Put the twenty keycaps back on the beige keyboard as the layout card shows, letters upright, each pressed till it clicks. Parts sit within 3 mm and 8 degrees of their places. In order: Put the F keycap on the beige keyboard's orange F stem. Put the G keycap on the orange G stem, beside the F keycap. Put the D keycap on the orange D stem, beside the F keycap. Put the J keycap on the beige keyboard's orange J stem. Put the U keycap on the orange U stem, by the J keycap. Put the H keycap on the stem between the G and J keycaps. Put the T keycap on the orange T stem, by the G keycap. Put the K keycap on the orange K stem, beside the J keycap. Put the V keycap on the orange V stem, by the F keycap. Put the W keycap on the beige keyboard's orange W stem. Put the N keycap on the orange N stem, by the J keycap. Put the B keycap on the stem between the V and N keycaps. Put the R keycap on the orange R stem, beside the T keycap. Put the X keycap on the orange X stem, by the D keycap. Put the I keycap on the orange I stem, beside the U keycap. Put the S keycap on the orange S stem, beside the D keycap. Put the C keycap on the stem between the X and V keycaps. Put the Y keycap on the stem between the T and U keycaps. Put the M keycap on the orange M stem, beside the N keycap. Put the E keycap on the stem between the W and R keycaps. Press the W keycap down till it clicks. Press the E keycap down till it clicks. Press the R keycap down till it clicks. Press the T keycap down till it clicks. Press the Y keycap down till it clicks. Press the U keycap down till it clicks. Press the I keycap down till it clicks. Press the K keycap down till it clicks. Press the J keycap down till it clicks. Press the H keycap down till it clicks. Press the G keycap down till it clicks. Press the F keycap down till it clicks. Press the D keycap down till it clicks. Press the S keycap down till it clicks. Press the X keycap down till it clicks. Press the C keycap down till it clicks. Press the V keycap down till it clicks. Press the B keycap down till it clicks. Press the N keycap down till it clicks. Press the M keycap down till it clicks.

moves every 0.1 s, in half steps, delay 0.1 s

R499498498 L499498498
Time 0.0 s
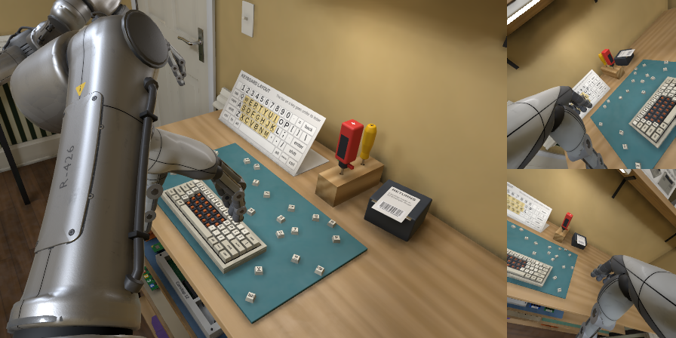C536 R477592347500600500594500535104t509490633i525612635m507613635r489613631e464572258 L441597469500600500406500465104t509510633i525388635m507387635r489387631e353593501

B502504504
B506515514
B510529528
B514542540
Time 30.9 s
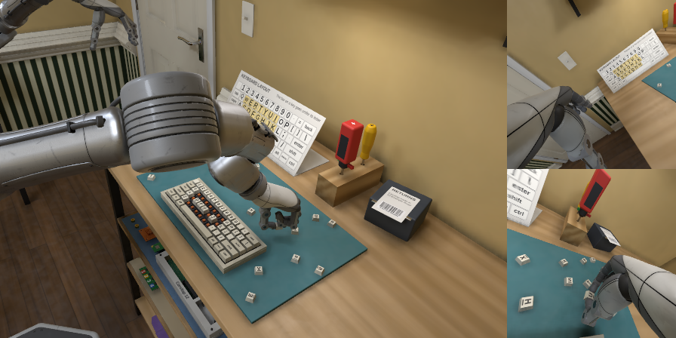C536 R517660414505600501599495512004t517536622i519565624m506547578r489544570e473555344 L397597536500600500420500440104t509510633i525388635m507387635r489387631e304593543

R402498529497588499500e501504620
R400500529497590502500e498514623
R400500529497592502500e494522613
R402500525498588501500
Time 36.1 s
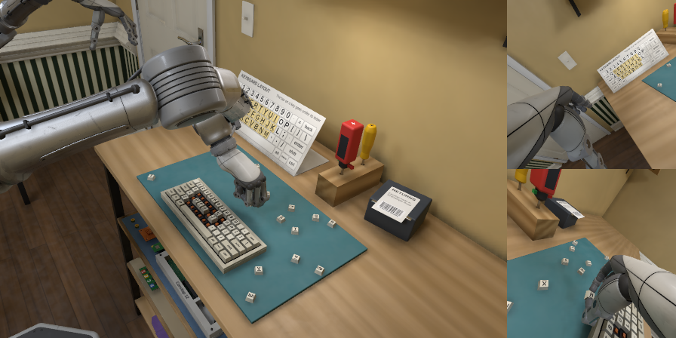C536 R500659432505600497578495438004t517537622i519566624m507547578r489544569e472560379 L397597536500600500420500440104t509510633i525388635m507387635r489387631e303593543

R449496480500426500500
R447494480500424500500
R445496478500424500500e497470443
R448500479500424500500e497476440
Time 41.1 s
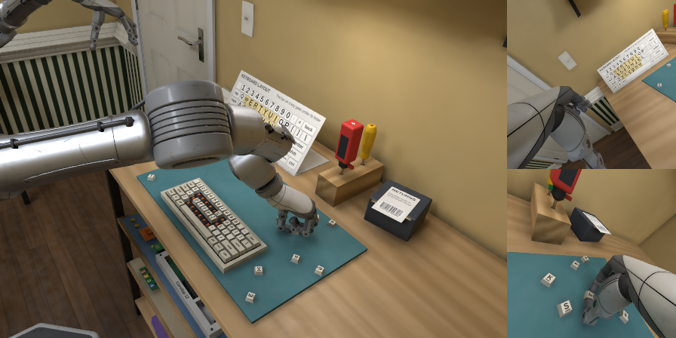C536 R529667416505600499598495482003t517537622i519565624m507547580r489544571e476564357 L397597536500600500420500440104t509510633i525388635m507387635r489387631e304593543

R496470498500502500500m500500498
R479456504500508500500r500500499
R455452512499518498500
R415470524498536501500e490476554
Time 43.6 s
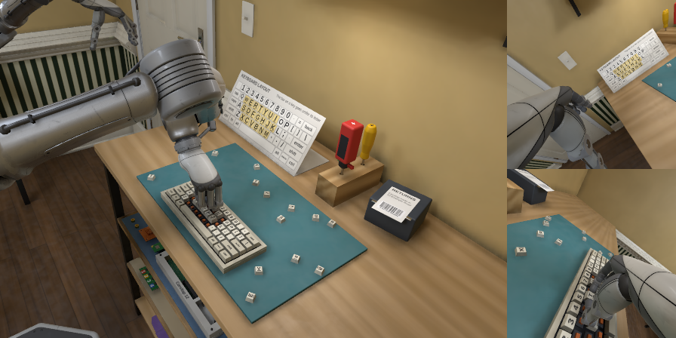C536 R476661431503600496554495416005t517535622i519565624m507547578r489544569e469561388 L397597536500600500420500440104t509510633i525388635m507387635r489387631e304593543

R501480497t500498500i500502500
R516480499500492500500t499495500i499504500m500500501r500500501
R542484502500482500500i499504500
R581492505500466500500m500500502
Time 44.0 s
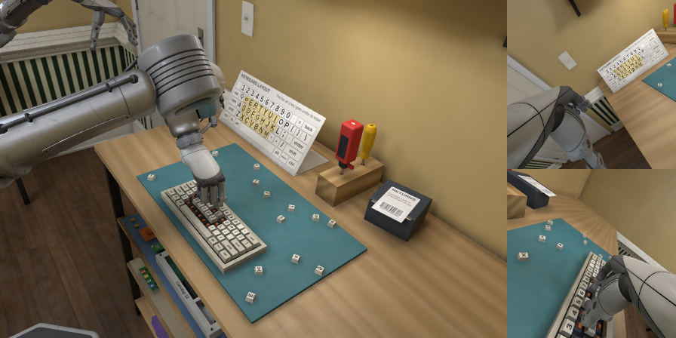C536 R478658431503600496557495418010t517532622i518569624m507547578r489544570e469559387 L397597536500600500420500440104t509510633i525388635m507387635r489387631e303593543

R615498509502452499500t500499500r500500501
R631502508502446499500
R636506508501444497500
R636516508501444497500e514524474
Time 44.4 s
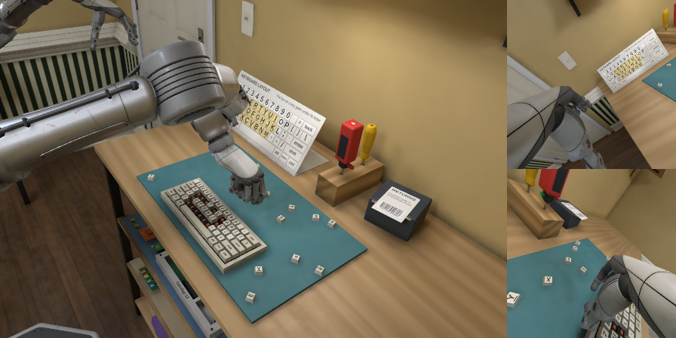C536 R503658434503600497581495442012t516530622i518571624m507547580r489544571e471559380 L397597536500600500420500440104t509510633i525388635m507387635r489387631e304593543

R629524508502446496500
R599524506502458496500
R560520502502474496500
R528510499503488498500
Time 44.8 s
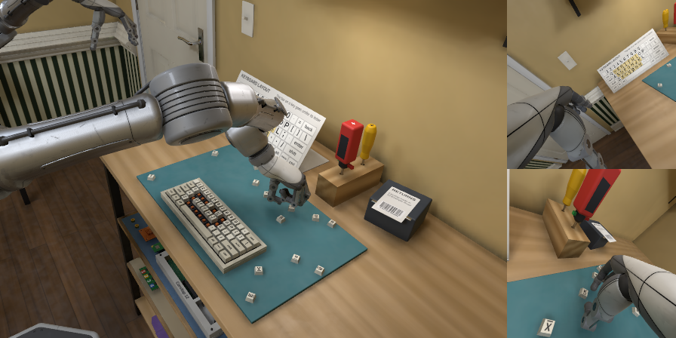C536 R526663436505600497596495472012t516530622i518571624m507547580r489544571e475565375 L397597536500600500420500440104t509510633i525388635m507387635r489387631e303593543

R508502497503496498500
hold
hold
R498514501t500502500i500498500
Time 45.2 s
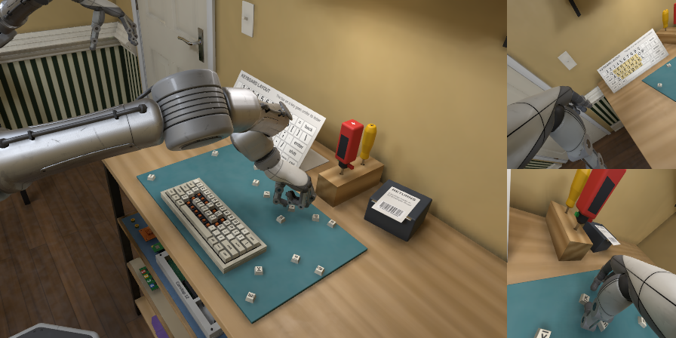C536 R528664436505600499597494476012t516530622i518571624m507547580r489544571e475567374 L397597536500600500420500440104t509510633i525388635m507387635r489387631e303593543

R498524504t501505500i501495500
R497520502500498500500t501505500
Rt501505500i501495500
R498500497500500500500t501505500i500495500
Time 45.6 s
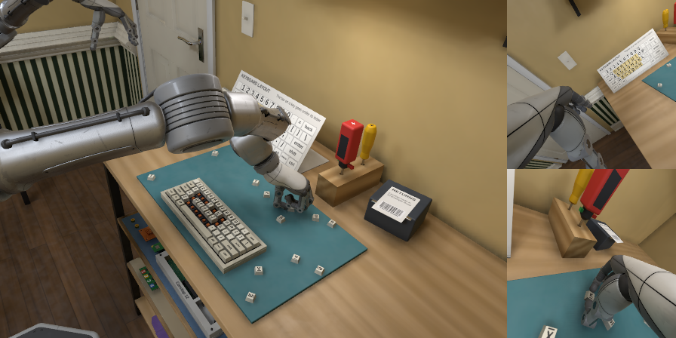C536 R528667437505600499597494476006t517534622i519567624m507547580r489544571e475569375 L397597536500600500420500440104t509510633i525388635m507387635r489387631e304593543

Rt501505500i500495500
Rt500501499i500499499
R499498498m500500499r500500499
R499486498
R496472498500498500500t500501500
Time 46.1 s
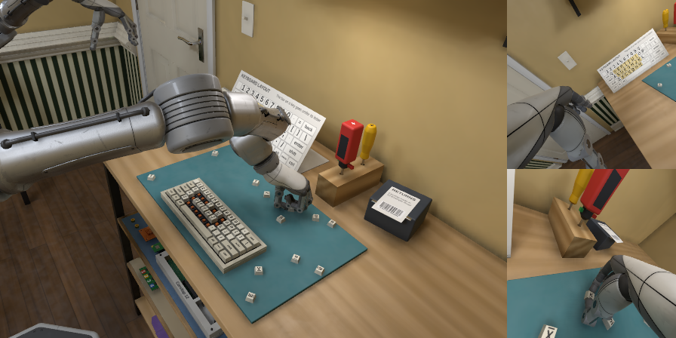C536 R528667437505600499597495476004t517536622i519565624m507547580r489544571e475569375 L397597536500600500420500440104t509510633i525388635m507387635r489387631e304593543

R482468490500492500500m500500499r500500499
R461472480500482500500
R427474464500464500500
R398474452500450500500
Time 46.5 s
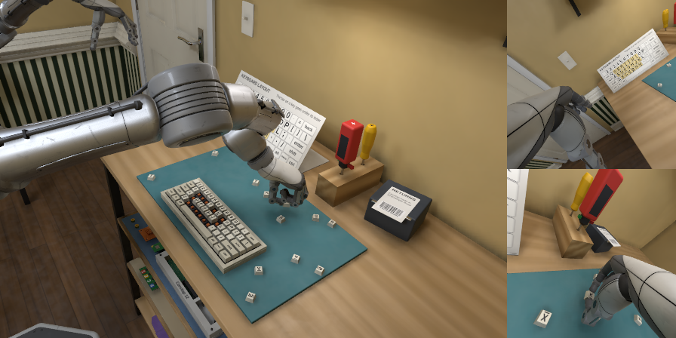C536 R523661435506600499599494486004t517536622i519565624m507547579r489544569e475563371 L397597536500600500420500440104t509510633i525388635m507387635r489387631e303593543

R381480444500442500500e488448410
R378490443499440503500e487460413
R378498443499440503500e487476413
R384500446499444503500e487486420
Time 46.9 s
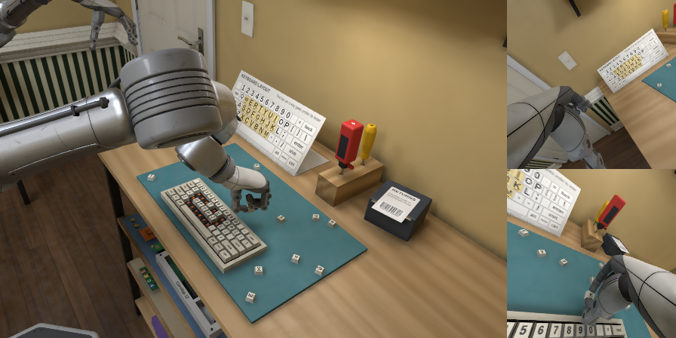C536 R498658423506600502596493528004t517536622i519565624m507547578r489544569e473552352 L397597536500600500420500440104t509510633i525388635m507387635r489387631e303593543

R412506459499456503500
R445510474498472501500
R474510486498488501500
hold
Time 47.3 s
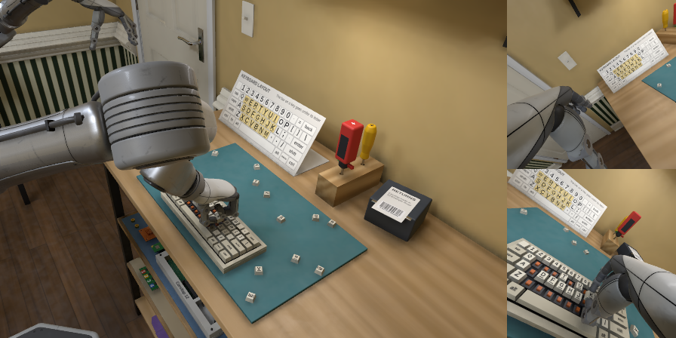C536 R482659416506600503584494553004t517536622i519565623m507547578r489544569e471551339 L397597536500600500420500440104t509510633i525388635m507387635r489387631e304593543

R499500498499500503500
hold
hold
R498500497
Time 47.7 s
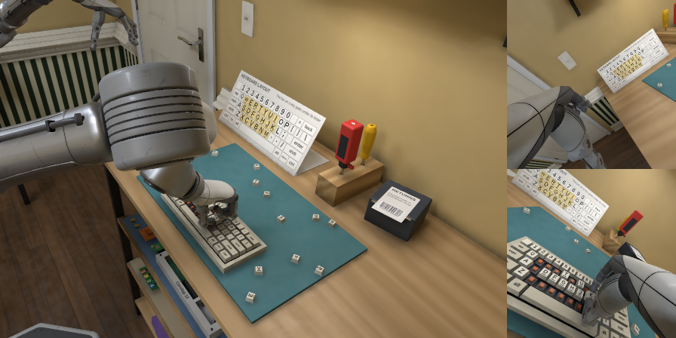C536 R482660416504600503584495554004t517536622i519565623m507547578r489544569e471551338 L397597536500600500420500440104t509510633i525388635m507387635r489387631e304593543

R498502497502498499500t500501500
Rt500499500i500501500
R499498498500500500500
R499490498t500498500i500501500
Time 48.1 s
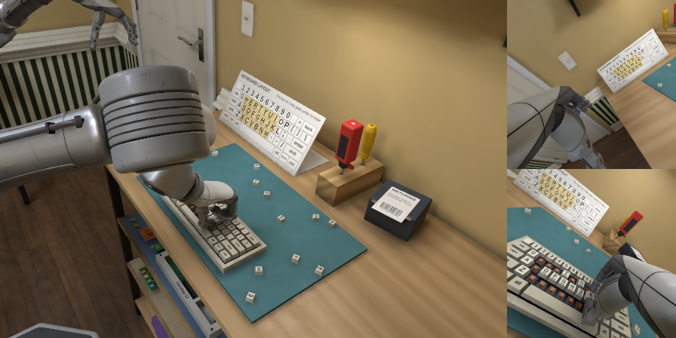C536 R482660416505600503584494554005t517535622i519565624m507547578r489544569e471551337 L397597536500600500420500440104t509510633i525388635m507387635r489387631e304593543

R502482496i500502500
R519480488500506500500t499497500i499504500
R539484472500514500500t499496500i499504500m500500501r500500501
R553492435500528500500i499503500e491518437
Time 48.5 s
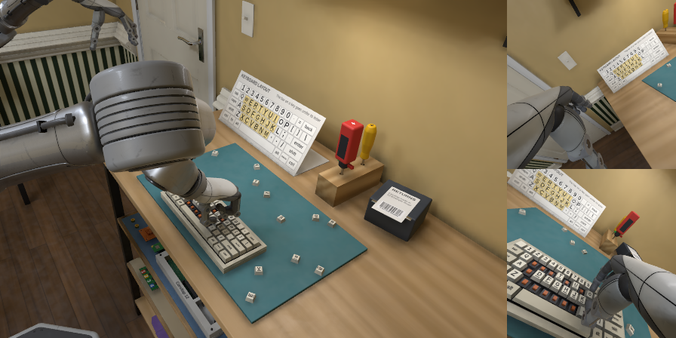C536 R484657414505600503586495551009t517533622i518569624m507547578r489544569e470550336 L397597536500600500420500440104t509510633i525388635m507387635r489387631e304593543

R564498400500538500500r500500502e484526415
R573506384500544500500m500500501
R576510392500542500500e483530430
R558514420500532500500e490530452
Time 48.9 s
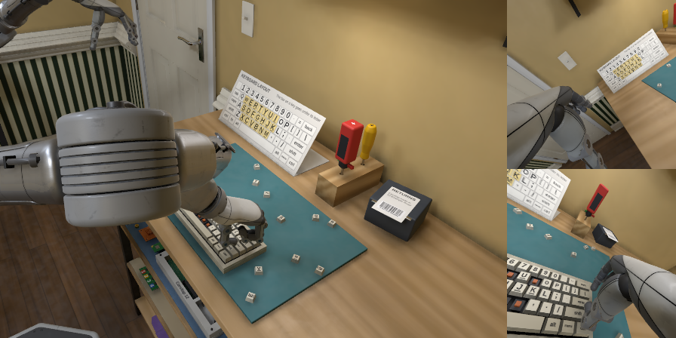C536 R499657394505600502596495526012t516530622i518571624m507547580r489544571e466553320 L397597536500600500420500440104t509510633i525388635m507387635r489387631e304593543

R537518450499522498500
R518526479
R504530495
R497520499
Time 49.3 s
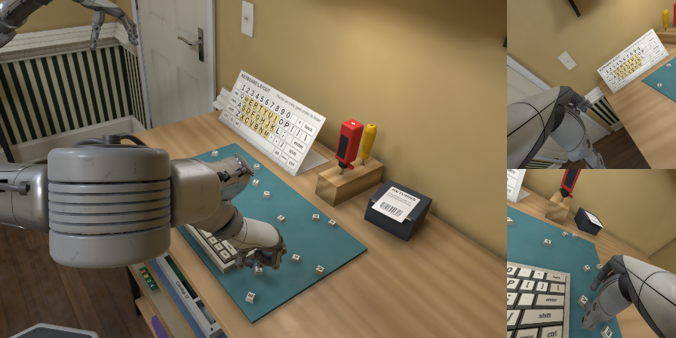C536 R506662385505600501599495513012t516530622i518571624m507547580r489544571e465558313 L397597536500600500420500440104t509510633i525388635m507387635r489387631e304593543

hold
hold
R497498499
hold
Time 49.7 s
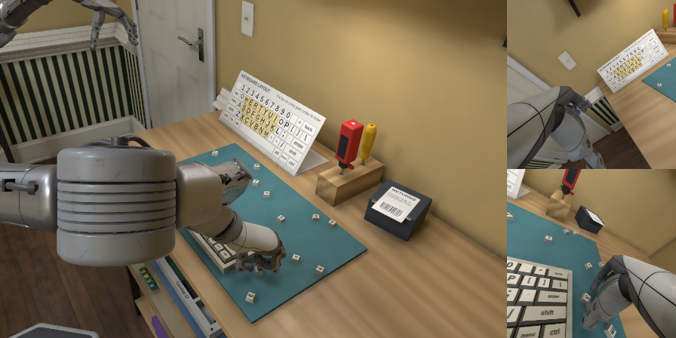C536 R506664385505600501599494513012t516530622i518571624m507547580r489544571e466559314 L397597536500600500420500440104t509510633i525388635m507387635r489387631e304593543

hold
hold
R498498501
hold
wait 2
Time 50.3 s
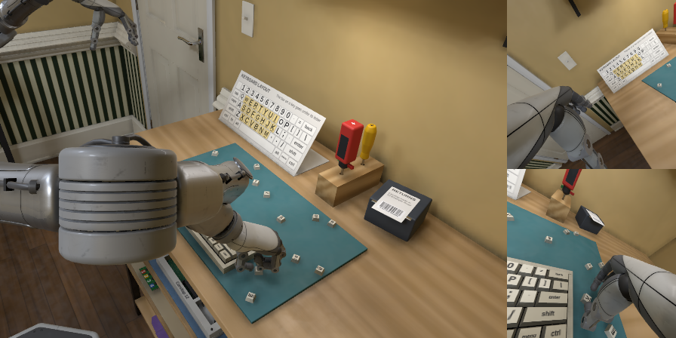C536 R506664385505600501599494513012t516530622i518571624m507547580r489544571e466559315 L397597536500600500420500440104t509510633i525388635m507387635r489387631e304593543

R497512499500502500500t501504500i501497500
R498522497t501505500i501495500
R499516498500502500500t501505500
R499504498t501505500i500495500
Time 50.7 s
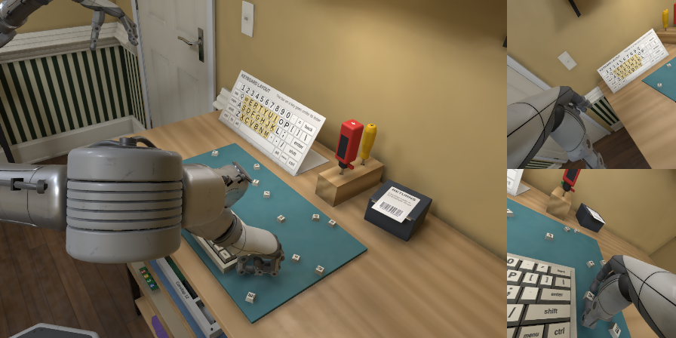C536 R506667385505600501599495512007t517534622i519567624m507547580r489544571e467561316 L397597536500600500420500440104t509510633i525388635m507387635r489387631e304593543

Rt501505500i500495500
Rt501505500i500495500
Rt500501499i500499499r500500499
R499496498m500500499
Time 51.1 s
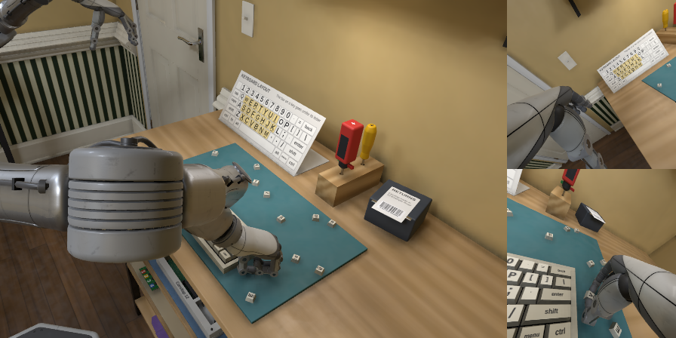C536 R506667385505600501599495512003t517536623i518565625m507547580r489544571e468561316 L397597536500600500420500440104t509510633i525388635m507387635r489387631e304593543

R499472498
R496446500500502500500m500500498r500500499
R484448512500510500500
R466468532500524500500e515482550
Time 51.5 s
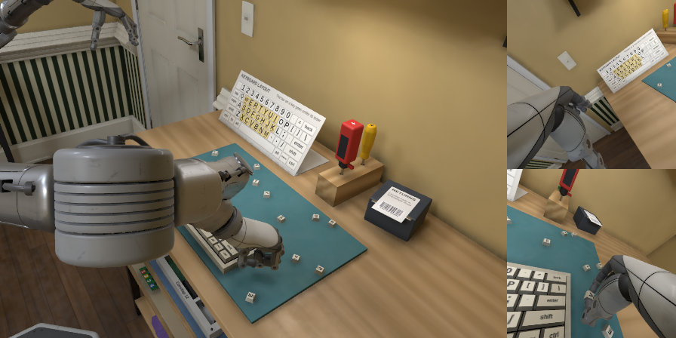C536 R506660385505600501599495510004t517536622i518565624m507547578r489544570e466559314 L397597536500600500420500440104t509510633i525388635m507387635r489387631e304593543

R441482567500550500500t500501500e540484614
R415486597500572500500e551492672
R402490610498582501500e544506702
R398496611498584501500e527520704
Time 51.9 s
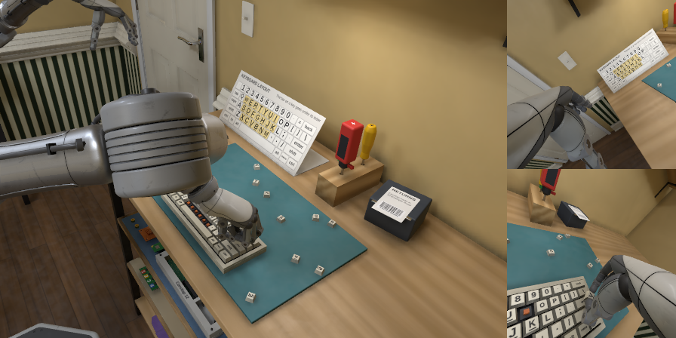C536 R492657400505600500595495471004t517536622i518565624m507547578r489544570e472556334 L397597536500600500420500440104t509510633i525388635m507387635r489387631e304593543

R396502608498584501500e508536694
R400508603498578501500
R424512578499560503500
R451516550499538503500
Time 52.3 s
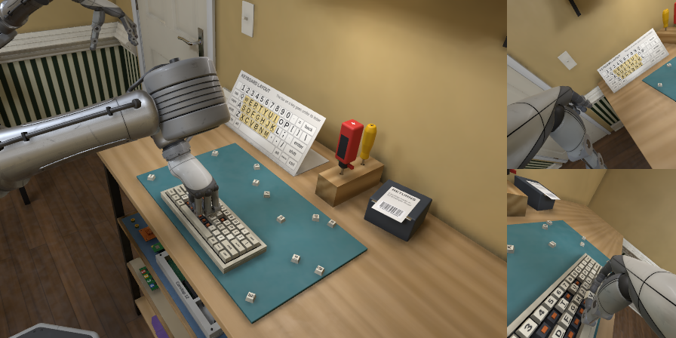C536 R471657422504600496564495423004t517536622i518565624m507547578r489544570e474562373 L397597536500600500420500440104t509510633i525388635m507387635r489387631e304593543

R477512520499518503500
R492504505501506502500
hold
hold
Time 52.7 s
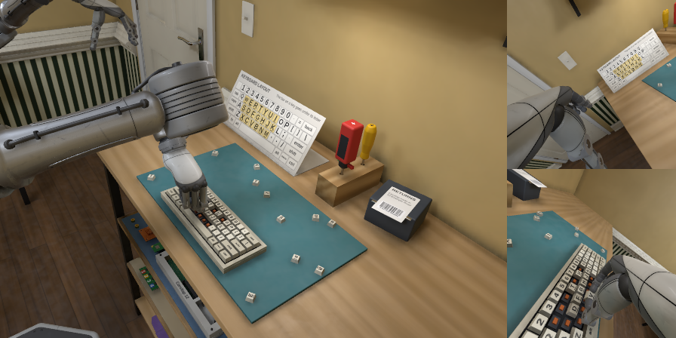C536 R467659427503600496554495416004t517536622i518565624m507547578r489544570e473566382 L397597536500600500420500440104t509510633i525388635m507387635r489387631e304593543

hold
hold
R501500494
hold
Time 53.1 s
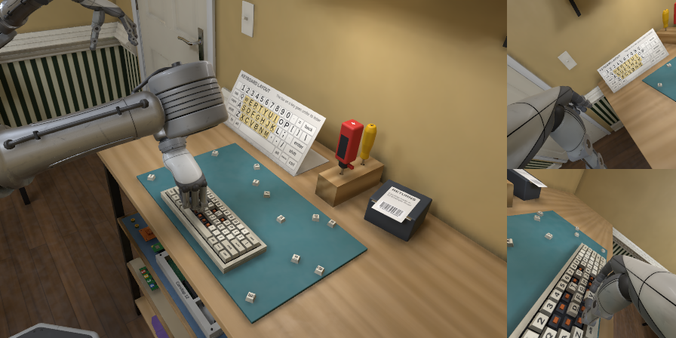C536 R467659427502600496554495416004t517536622i518565624m507547578r489544570e473566382 L397597536500600500420500440104t509510633i525388635m507387635r489387631e304593543

hold
hold
hold
R498508497500492500500
R498516497499484498500t500501500i500499500
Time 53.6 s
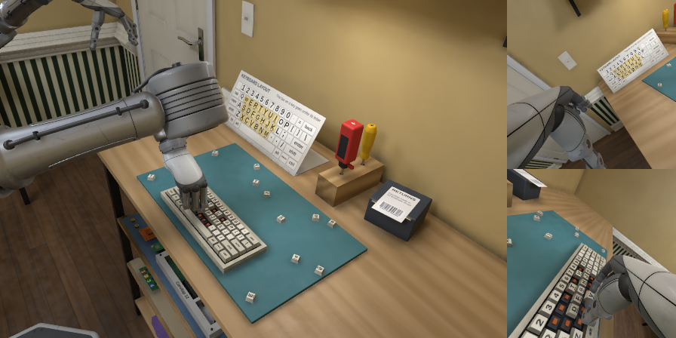C536 R467659427502600496554495416004t517536622i518565624m507547578r489544570e473566382 L397597536500600500420500440104t509510633i525388635m507387635r489387631e304593543

R500512496t500499500i500501500
hold
R501488497t500498500i500502500
R502478496t500498500i500502500
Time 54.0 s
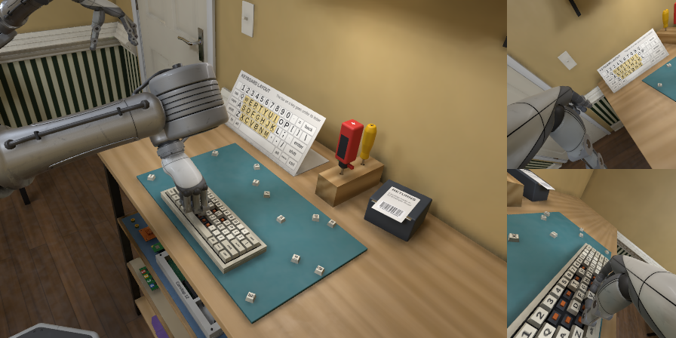C536 R467662426503600495560494420005t517535622i519566624m507547578r489544570e473567383 L397597536500600500420500440104t509510633i525388635m507387635r489387631e304593543

R514476489500498500500t499496500i499505500m500500501
R535482477500492500500r500500501
R572488456503484501500m500500502
R603494438503478501500
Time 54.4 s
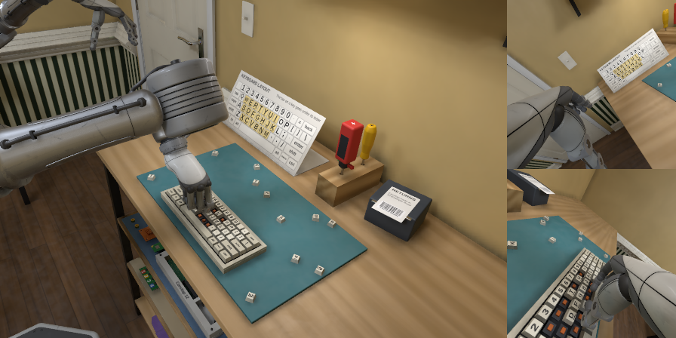C536 R471658424504600495562494421010t517532622i518570624m507547579r489544570e473564378 L397597536500600500420500440104t509510633i525388635m507387635r489387631e304593543

R617500430500476500500r500500501e509486411
R619502430499474498500
R619504433501474497500
R618506432501474497500
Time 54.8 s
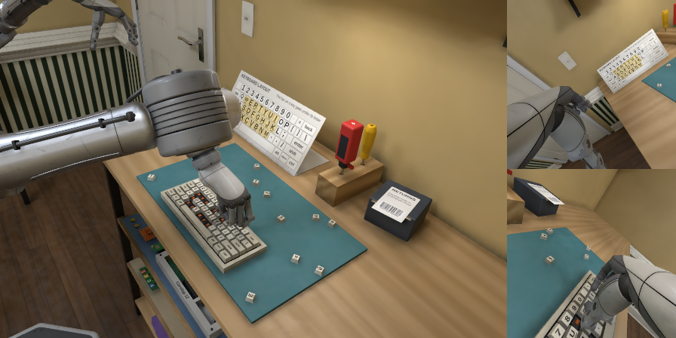C536 R494657412503600496574495433012t516531622i518571624m507547580r489544571e476561359 L397597536500600500420500440104t509510633i525388635m507387635r489387631e304593543

R619504430501474497500
R614504434501474497500
R587522447502480499500
R554538465501488497500
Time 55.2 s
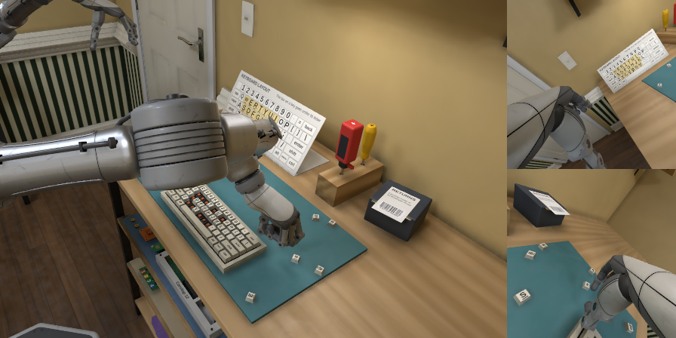C536 R520659398504600497586495448012t516531622i518571624m507547580r489544571e475562342 L397597536500600500420500440104t509510633i525388635m507387635r489387631e303593543

R524530485501494497500
Re503504508
hold
hold
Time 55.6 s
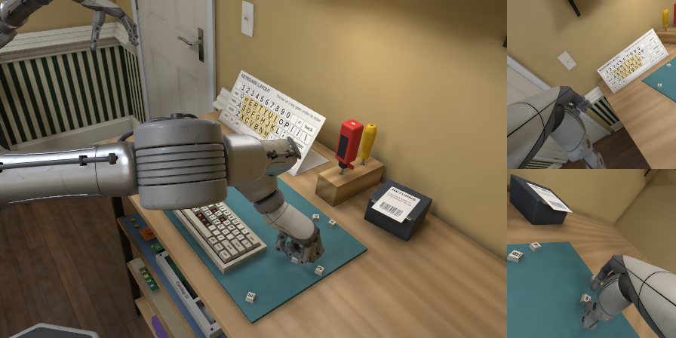C536 R527665394504600497588495454012t516531622i518571624m507547580r489544571e476566340 L397597536500600500420500440104t509510633i525388635m507387635r489387631e304593543

hold
hold
hold
hold
R497498499
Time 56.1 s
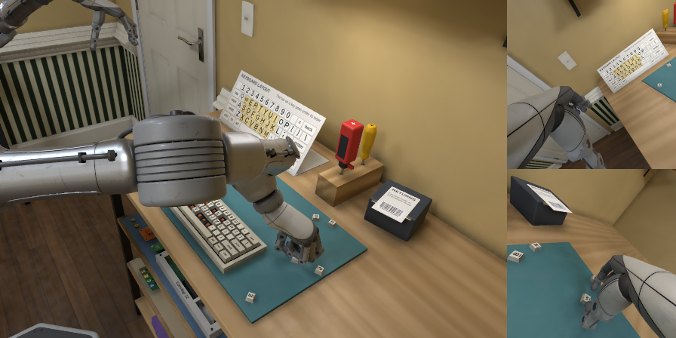C536 R527664394505600498588495453012t516531622i518571624m507547580r489544571e476565340 L397597536500600500420500440104t509510633i525388635m507387635r489387631e304593543

hold
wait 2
R497510499t501504500i501496500
R498520501500502500500t501505500i501495500
R500516500t501505500i501495500
